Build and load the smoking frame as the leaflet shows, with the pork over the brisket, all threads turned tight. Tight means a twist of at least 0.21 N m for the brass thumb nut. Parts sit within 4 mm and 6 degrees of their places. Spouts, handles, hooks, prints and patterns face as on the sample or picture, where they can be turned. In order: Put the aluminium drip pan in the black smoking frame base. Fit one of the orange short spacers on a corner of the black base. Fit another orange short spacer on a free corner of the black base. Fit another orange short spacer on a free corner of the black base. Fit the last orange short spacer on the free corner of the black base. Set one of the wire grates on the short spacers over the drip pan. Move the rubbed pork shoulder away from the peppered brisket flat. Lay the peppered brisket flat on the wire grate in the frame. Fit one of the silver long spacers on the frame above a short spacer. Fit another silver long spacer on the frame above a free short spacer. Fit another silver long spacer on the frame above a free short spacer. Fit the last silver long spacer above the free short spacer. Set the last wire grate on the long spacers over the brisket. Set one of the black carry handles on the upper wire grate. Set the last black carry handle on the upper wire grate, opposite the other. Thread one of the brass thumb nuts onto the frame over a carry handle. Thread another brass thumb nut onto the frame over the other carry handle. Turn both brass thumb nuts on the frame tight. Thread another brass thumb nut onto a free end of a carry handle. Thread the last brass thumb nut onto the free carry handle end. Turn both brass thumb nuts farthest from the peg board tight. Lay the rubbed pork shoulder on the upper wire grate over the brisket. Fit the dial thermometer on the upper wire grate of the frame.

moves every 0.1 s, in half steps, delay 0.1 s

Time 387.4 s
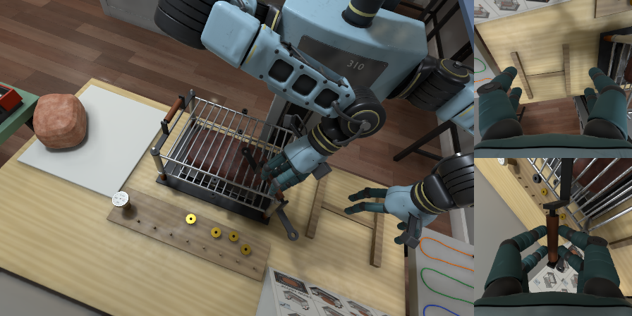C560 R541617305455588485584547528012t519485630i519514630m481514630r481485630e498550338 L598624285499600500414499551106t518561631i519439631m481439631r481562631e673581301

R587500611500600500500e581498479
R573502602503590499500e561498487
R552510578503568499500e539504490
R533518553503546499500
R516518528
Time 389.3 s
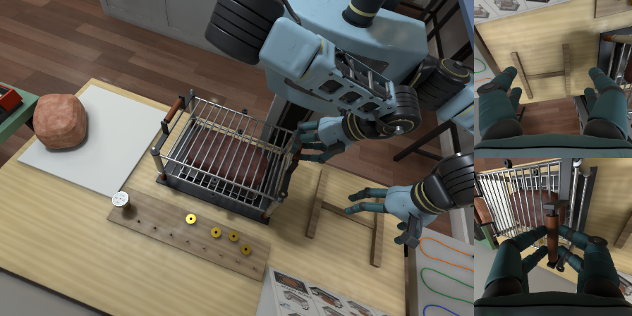C560 R557621327456588516584547471012t519485630i519514630m481514630r481485630e510551335 L598624285499600500414499551106t518561631i519439631m481439631r481562631e673581301

R497518501
R497520501497500501500
R499520502
R499518502
hold
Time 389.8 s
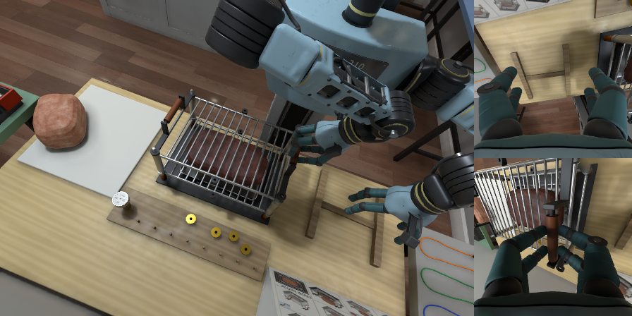C560 R557624327455588515583547471012t519485630i519514630m481514630r481485630e511552334 L598624285499600500414499551106t518561631i519439631m481439631r481562631e672581301

hold
hold
hold
R499510504
R499518504
R499524504
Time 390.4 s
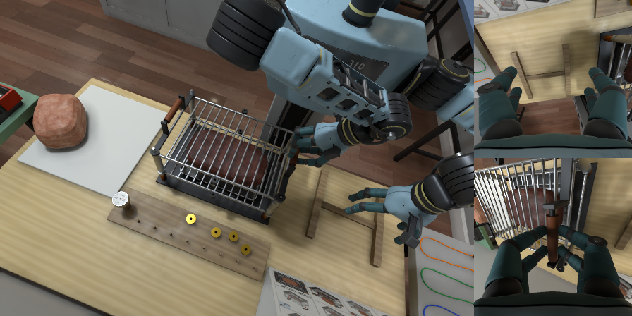C560 R557626327455588515583547471012t519485630i519514630m481514630r481485630e511553333 L598624285499600500414499551106t518561631i519439631m481439631r481562631e672581301

R499524502t500507497i500489495m500488495r500512495
Rt500502500i500496499m500496499r500504499
Rt500499500i500501500m500501500r500499500
Rt500497500i500503500m500503500r500497500
Rt500495500i500505500m500505500r500495500
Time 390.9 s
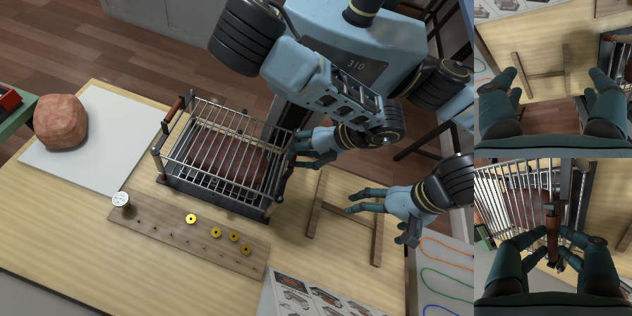C560 R557629327455588515583547471015t519484630i519515630m481515630r481483630e512554333 L598624285499600500414499551106t518561631i519439631m481439631r481562631e672581301

R497500503t500493500i500508500m500509500r500493500
Rt500495501i500507501m500507501
Rr500497501
hold
R499496502 L497498503t500494500i500506500m500506500r500494500
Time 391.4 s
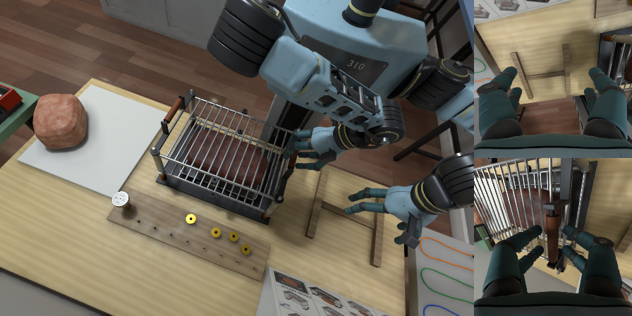C560 R557629327455588515583547471030t519477631i519523631m481523631r481476631e511554333 L598624285499600500414499551106t518561631i519439631m481439631r481562631e672581301

R506484500 L486500497500494500500t500488500i500512500m500512500r500488500
R513468498t500503500i500497500m500497500r500504500 L469504492500486500500t500488500i500512500m500512500r500488500
R516444497t500504499i500495499m500494498r500506498e509476511 L441508482500470500500t500489500i500512500m500511500r500489500
R509428499t500503500i500497500m500497500r500503500 L412512473500456500500t500488500i500512500m500512500r500489500
R475436504t500504499i500494499m500494498r500506498 L389518465498444499500t500488500i500512500m500512500r500489500
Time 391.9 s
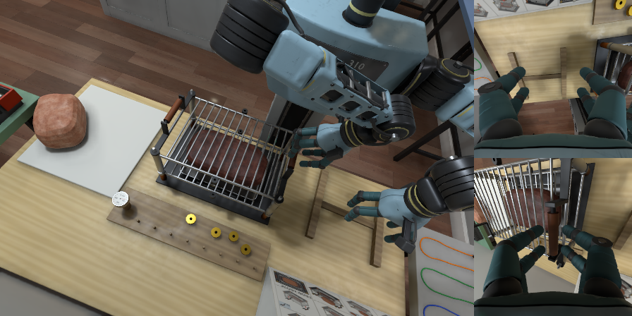C560 R559623326455588514583547471024t519480631i519520630m481520630r481481630e512552334 L592625282499600501409499541072t518544631i519455631m481455631r481546631e666581296

R436458515t500499501i500501501m500501501r500499501 L375522463498436499500t500488500i500512500m500511500r500489500
R398488523t500499501i500501501m500501501 L368530466498430499500t500488500i500512500m500512500r500489500e379502453
R372510529m500502501 L364536471498428499500t500488500i500512500m500512500r500489500e375504463
R360526533 L365546480498426499500t500488500i500512500m500512500r500488500e372508472
R362532534e380510555 L368554490498424499500t500494500i500511500m500511500r500488500e374516481
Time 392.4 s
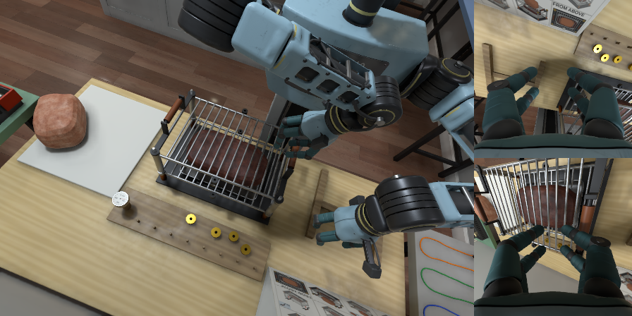C560 R542619329456589514584546471024t519480632i519520631m481520631r481480631e496549340 L567631275500600501400500498036t518524631i519473631m481472631r481530632e643582287

R385530529e401510551 L372562499497424501500t500496500i500506500m500506500r500494500e377522490
R412524523 L377570508497424501500i500504500m500505500r500494500
R448516516 L383578516497426501500t500495499i500505499m500505499r500495499
L389584524499426502500t500499500i500501500m500502500r500497500
L395588530499428502500
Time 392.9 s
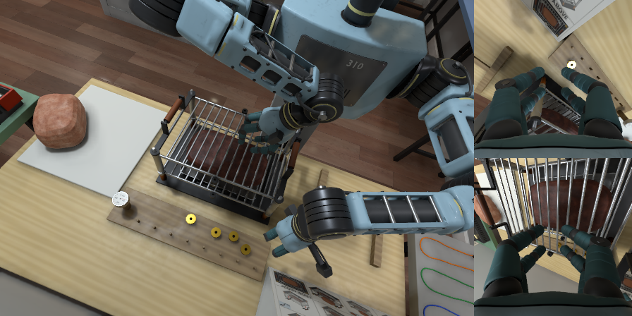C560 R526624333456589514584546471024t519480632i519520631m481520631r481480631e481550347 L544644276501600500413501451022t518519631i519481631m481481631r481520631e619587287

L399592538499430502500i500499500m500499500
L404592540497432501500
L411588540497436501500
L428570533497448501500
L449552525499462502500
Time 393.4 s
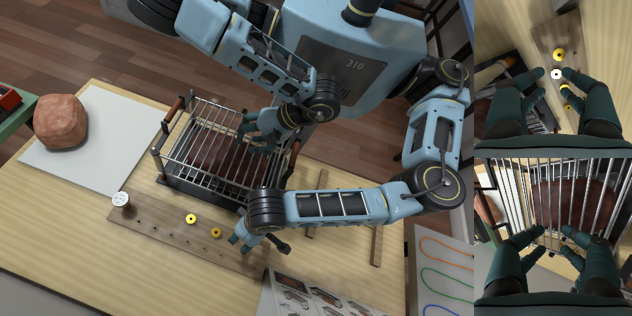C560 R525624333455588515583547471024t519480632i519520631m481520631r481480631e481550347 L526661282501600501442501419024t518520631i519480631m481480631r481520631e600595293

L472530516
L487516508499488502500
L496506505
hold
hold
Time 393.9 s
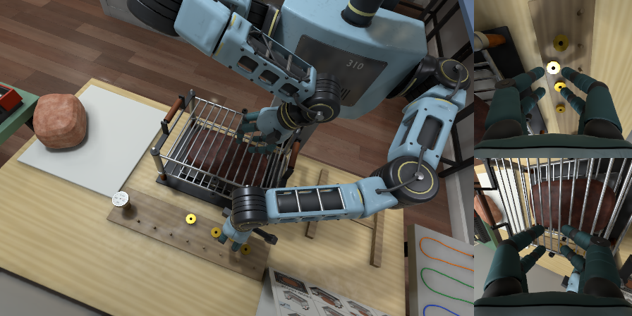C560 R525624333455588515583547471024t519480632i519520631m481520631r481480631e481550347 L522665284501600500450501413024t518520631i519480631m481480631r481520631e596597296

hold
hold
hold
L504498501
R504498499
L504498499
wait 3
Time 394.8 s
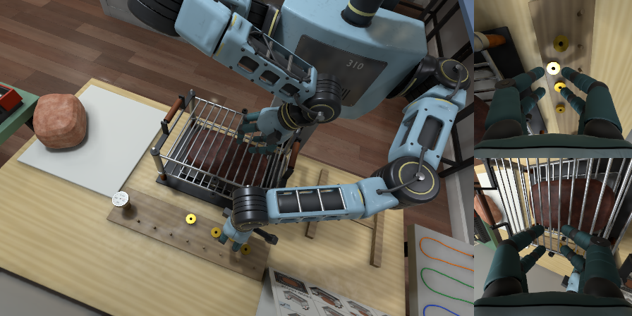C560 R525624333456588515583547471024t519480632i519520631m481520631r481480631e482550347 L522665284500600500450500413024t518520631i519480631m481480631r481520631e597597296

hold
L501514503
L501532503
L504560501
L504578501497500501500
L504576501
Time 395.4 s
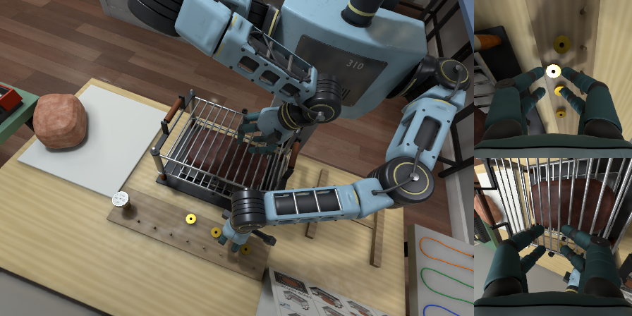C560 R525624333456588515583547471024t519480632i519520631m481520631r481480631e482550347 L522672284501600500451501413024t518520631i519480631m481480631r481520631e596601297

L502560501t500494500i500505500m500505500r500494500
L502536501
L502518501t500494500i500505500m500505500r500494500
Lt500494500i500505500m500505500r500494500
Lt500494500i500505500m500505500r500494500
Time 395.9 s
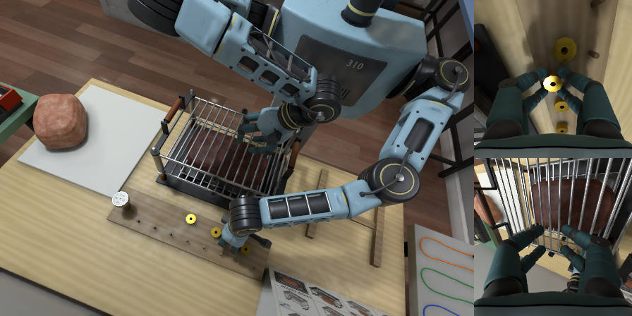C560 R525624333456588515583547471024t519480632i519520631m481520631r481480631e482550347 L522680284500600499451499413011t518512631i519485631m481485631r481514632e595604299

Lt500494500i500505500m500505500r500494500
Lt500499500i500505500m500503500r500494500
Li500500499m500499500r500494500
Lt500496498i500504498m500504498r500496498
L503500503t500492497i500508497m500510496r500491496
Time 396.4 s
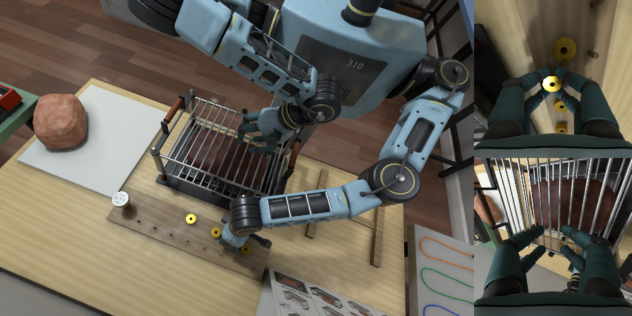C560 R525624333456588515583547471024t519480632i519520631m481520631r481480631e482550347 L522680284500600499451499413005t519509632i519488631m481487631r481509632e595604299

L503488503t500489496i500514495m500515494r500488494
L506468502500496500500i500514494r500488494
L517436499500480500500t500492496r500488494
L531408496500462500500
L547386491500444500500r500488494
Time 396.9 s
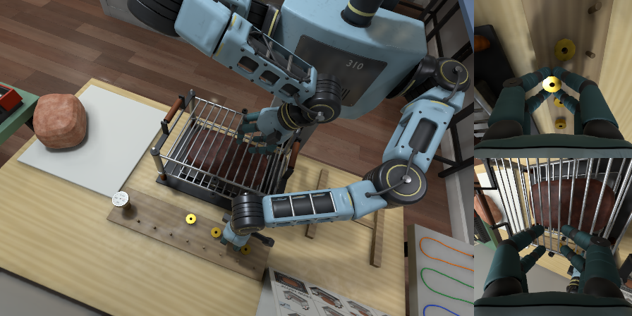C560 R525624333456588515583547471024t519480632i519520631m481520631r481480631e482550347 L524673284500600499457499410000t519505630i519492630m481492630r481506630e598601296

L558376490500430500500
L565370488503422499500
L567368489503418499500
L568368487503418499500
R500500500 L570370487501416498500
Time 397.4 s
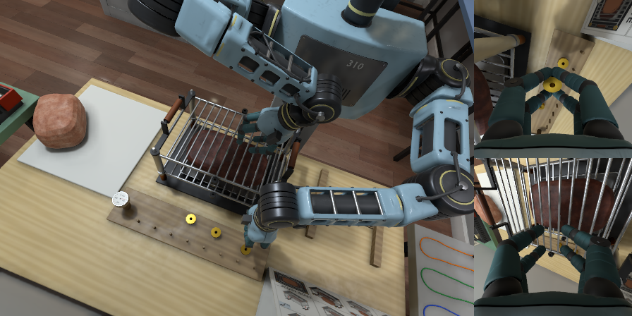C560 R526624333456588515583547471024t519480632i519520631m481520631r481480631e482550347 L535649281500600499505499400000t519505630i519492630m481492630r481506630e612590288

R496504488 L581380485501414498500
R489510469 L595394481501410498500
R479518436 L613424477501410498500
R468526405499498497500 L627448475501414498500
R459530383497490495500e496528486 L631460474503428499500
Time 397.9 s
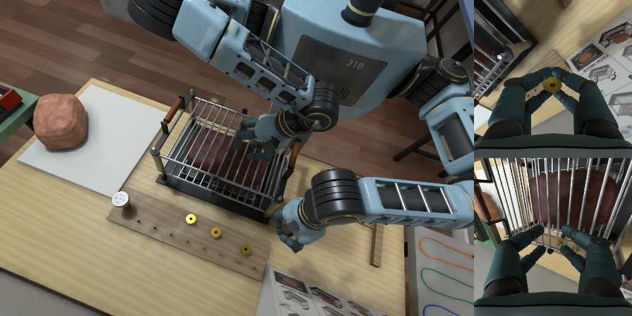C560 R523626325456588515584547471024t519480632i519520631m481520631r481480631e481553346 L553631277500600499558499418000t519505630i519492630m481492630r481506630e629583286

R453528370497478491500 L627462475503444499500
R448524367496458482500 L604460480501464498500
R447524368494440473500 L574464487501480498500
R451546382495422465500e452546518 L544474494
R455574403496412461500e449558519 L520486498501496498500
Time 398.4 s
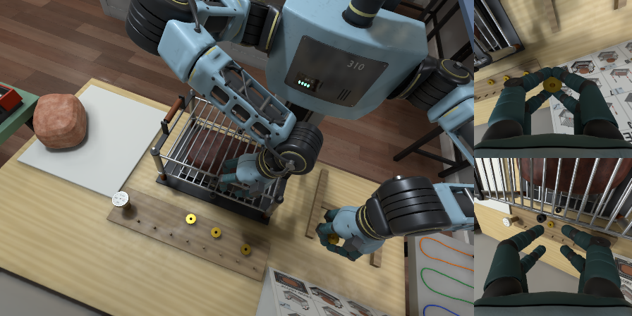C560 R515632300466594504594534494024t519480632i519520631m481520631r481480631e477560345 L572625273500600500576500436000t519505630i519492630m481492630r481506630e646581288

R465606427501410460500e450572517
R475626449504412461500e458582511
R482636465508416463500e472588501 L501498503
R486632472511422468500
R490610480511438474500
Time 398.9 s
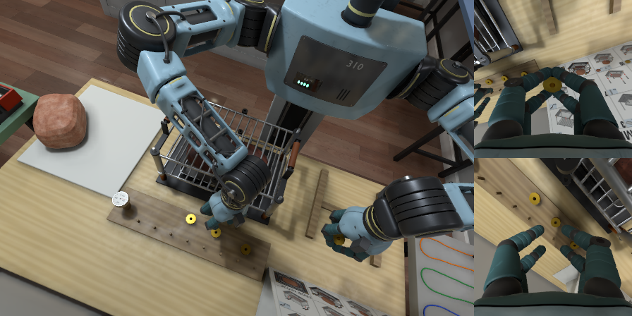C560 R510654289491600497588509547024t519480632i519520631m481520631r481480631e470574347 L573624273501600500577499436000t519505630i519492630m481492630r481506630e647581288

R492582485508454482500
R496550492504472489500
R499524497
hold
hold
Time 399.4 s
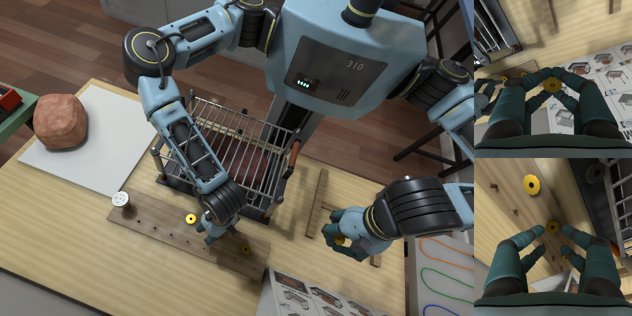C560 R509665286500600500576500565024t519480632i519520631m481520631r481480631e470582346 L573624273501600500577499436000t519505630i519492630m481492630r481506630e646581288

hold
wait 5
R499514502
R500530500
R500560500
R501578498500498500500
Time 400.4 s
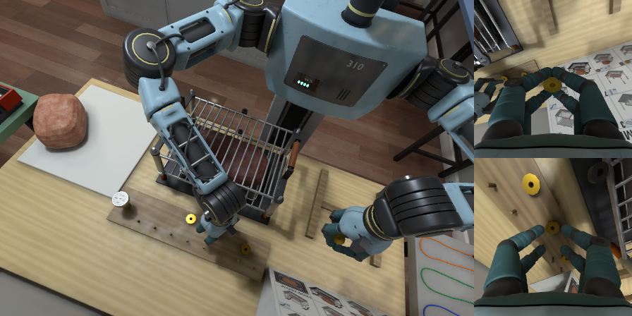C560 R509668286500600500576500565024t519480632i519520631m481520631r481480631e470584345 L573624273501600500577499436000t519505630i519492630m481492630r481506630e646581288

R502576501e518538485
R501560503t500506500i500494500m500495500r500506500e515528488
R501536503500500500500
R501520503t500506500i500494500m500495500r500506500
Rt500506500i500494500m500495500r500506500 L499498504
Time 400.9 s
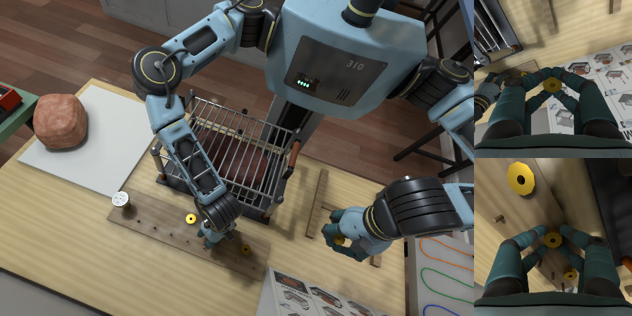C560 R509680286500600500576500565014t519485632i519516631m481516631r481484631e473589343 L573624273501600500577499436000t519505630i519492630m481492630r481506630e646581288

R499502502t500506500i500494500m500495500r500506500
Rt500506500i500494500m500495500r500506500
Rt500507500i500499500m500495500r500501500
Rt500501499i500500499m500495500
Rt500504498i500493498m500496499r500506498
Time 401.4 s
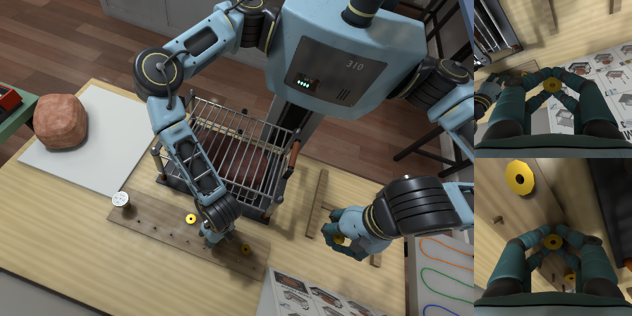C560 R509680286500600500576500565005t519491632i519512632m481510632r481489632e473589343 L572624273501600500577499436000t519505630i519492630m481492630r481506630e646581288

R501500504t500507497i500487495m500493496r500512495 L499498504
R501486504t500510496i500483493m500489494r500517493 L490496511
R496468505500496500500m500489494r500515493 L475496523
R480434508500486500500t500508496m500489495 L449492546
R461408516500476500500r500511495 L425490568
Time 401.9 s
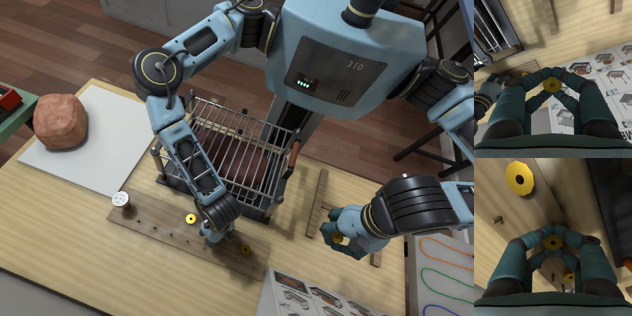C560 R509678286500600500575500566000t519494631i519507631m481507630r481494630e471587344 L570624275501600500577499436000t519505630i519492630m481492630r481506630e644581287

R442388523500464500500e453446552 L404486584
R430380527500456500500e449444563 L395486594
R423376529500452500500e452446568 L396486592
R422376531500450500500e458448568 L406492585
R422374531500448500500 L430504565
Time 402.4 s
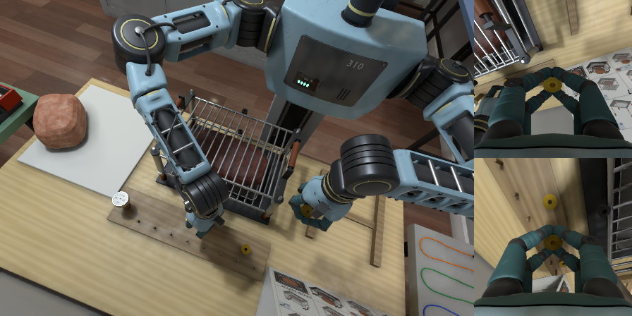C560 R497657290500600499557500582000t519494630i519507631m481507630r481494630e462577356 L552622290501600500577499436000t519505630i519492630m481492630r481506630e625578286

R423376533500448500500 L456514542
R423378540500450500500 L480516523
R425384553500454500500
R429396573502462501500
R435410594502470501500
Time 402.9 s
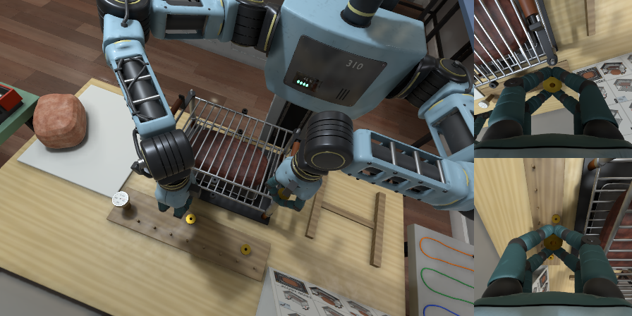C560 R482634297501600498528501596000t519494630i519507631m481507630r481494630e455571372 L545624297501600500577499436000t519505630i519492630m481492630r481506630e619579287

R442430616502480501500
R451448627502488501500
R459462630
R466474620
R475492593
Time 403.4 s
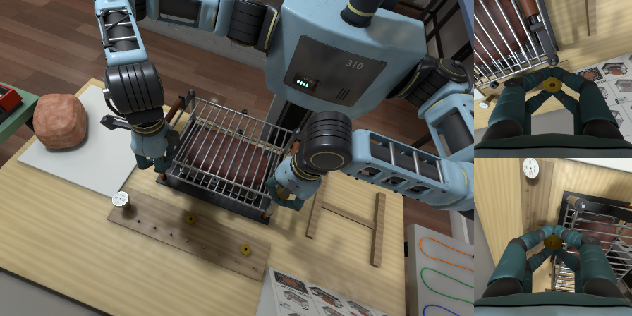C560 R471623319501600498517502598000t519494630i519507631m481507630r481494630e450576395 L544624297501600500577499436000t519505630i519492630m481492630r481506630e619579287

R486508561
R493512534
hold
hold
R503500503
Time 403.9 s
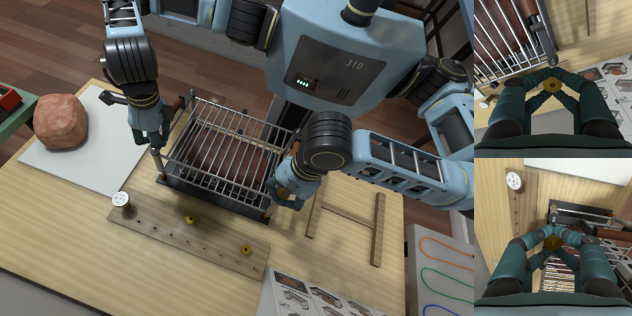C560 R468623328501600499517501599000t519494630i519507631m481507630r481494630e451579403 L544624297501600500577499436000t519505630i519492630m481492630r481506630e619579287

L501498503
hold
R502500501 L503500503
R497508501 L507510504
R493520502 L511522510
R486536504 L516536514
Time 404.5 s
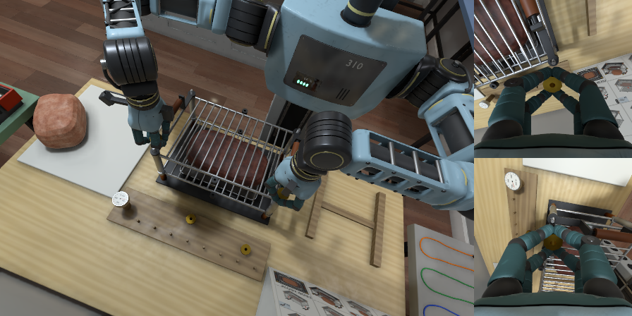C560 R468624329501600499517500599000t519494630i519507631m481507630r481494630e451579403 L545624297501600500577499436000t519505630i519492630m481492630r481506630e620579287

R482546504502498501500 L520544517502500501500
R484546503 L516544514
R491540503 L513538513
R497530503499500502500 L508530507
R499522502 L505524504
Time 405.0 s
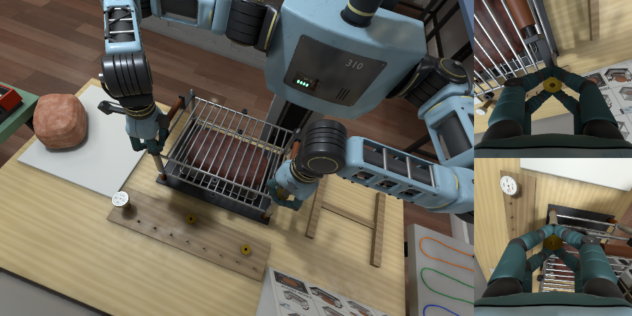C560 R465632329501600500516499599000t519494630i519507631m481507630r481494630e451581404 L547632299501600501577500436000t519505630i519492630m481492630r481506630e622583286

R501514503
hold
hold
hold
hold
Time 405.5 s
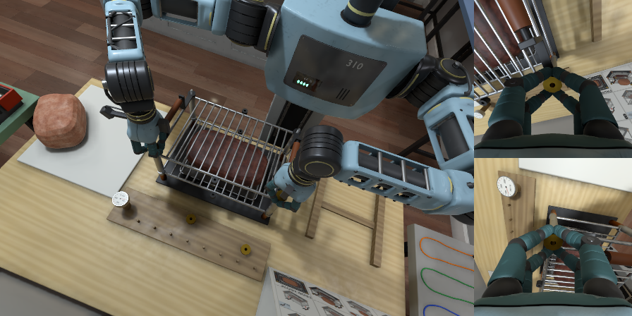C560 R465635329500600500516500599000t519494630i519507631m481507630r481494630e451582404 L547635300501600501577500436000t519505630i519492630m481492630r481506630e622584286

hold
hold
L504500501
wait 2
R501502503 L504502501
R501504503500510500500 L501504503499508502500
R501504503500548500500 L501506503499546502500
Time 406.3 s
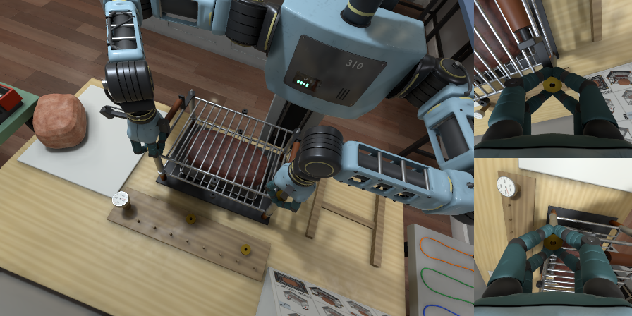C560 R465636329500600500519500598000t519494630i519507631m481507630r481494630e451582404 L547635300500600501576500435000t519505630i519492630m481492630r481506630e622584286

R503502503500594500500 L501504503499590502500
R503502503500632500500 L501502503500628500500
R501502503500650500500 L501500503500646500500
R501500503500658500500e501494498 L501500503500654500500
R501500503500660500500 L501500503500658500500
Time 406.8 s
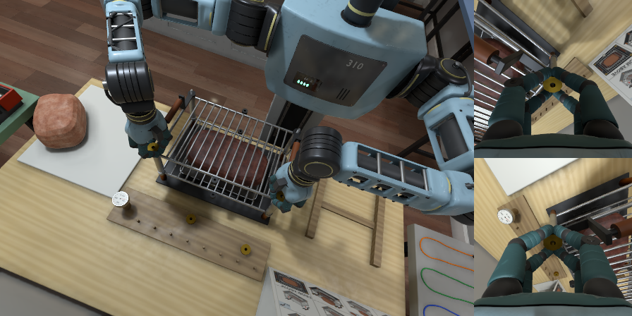C560 R465636329500600500581500559000t519494630i519507630m481507630r481494630e451582404 L547636300500600500513500401000t519505630i519492630m481493630r481506630e622585286

R501500503500662500500 L501500503500658500500
R501502503500662500500 L503500503500658500500
R501500503500664500500 L503500503500658500500
R503500503500664500500 L503500503500658500500
R503500503500662500500 L503500503500658500500
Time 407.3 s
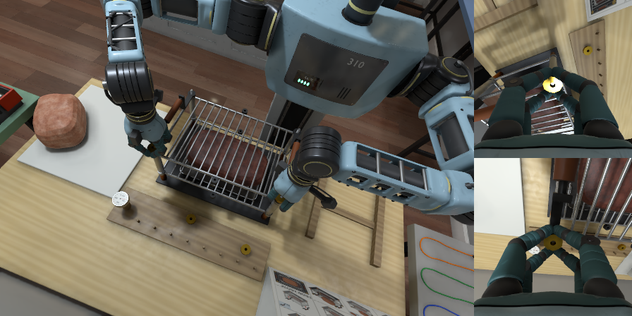C560 R465636329500600500586500448000t519494630i519507630m481507630r481494630e451582404 L547636300501600500415501447000t519505630i519492630m481493630r481506630e622584286

R503500503500662500500 L503500503500658500500
R503500503500662500500 L504500501499658502500
R503500503500662500500 L504500501501660503500
R503500503500662500500 L504500501501660503500
R503502503500662500500 L504500501500658500500
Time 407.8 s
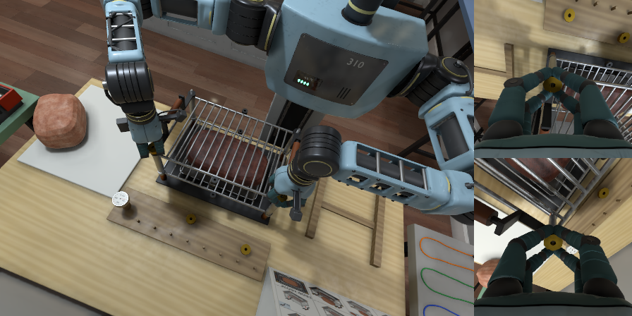C560 R465636329500600500507500400000t519494630i519507630m481507630r481494630e451582404 L547636300500600500407500537000t519505630i519492630m481493630r481506630e622585286

R503500503500664500500 L504500501500658500500
R503500503500664500500 L504500501500658500500
R503500503500664500500 L504500501500658500500
R503502503500662500500 L502500501499658502500
R503502503500662500500 L502500501499658502500
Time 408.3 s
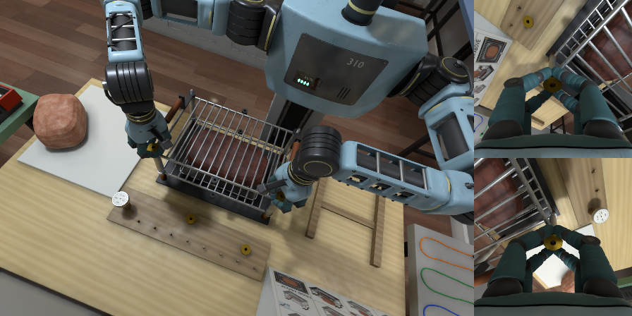C560 R465636329500600500411500455000t519494630i519507630m481507630r481494630e451582404 L547636300500600500496500600000t519505630i519492630m481493630r481506630e622585286

R503500503500662500500 L502500501500658500500
R503500503500662500500 L502500501500658500500
R503500503500662500500 L502500501500658500500
R503502503500662500500 L502500501502660501500
R503502503500656500500 L502500501500652500500
